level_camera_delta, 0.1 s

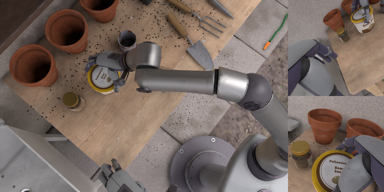R -147 859 233, -25 91 -34, -79 1 62, 106, tips 17 -11 135, 29 120 132, 6 116 138, -18 117 133. L -49 762 -97, 0 100 0, 79 0 -62, 106, tips 17 12 136, 28 -115 137, 6 -116 138, -18 -116 134. Camera 975, 0 98 19, 100 0 0

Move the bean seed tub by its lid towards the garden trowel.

R548486507500494500491t499508502i500498501m500491501r500500500 L500500500
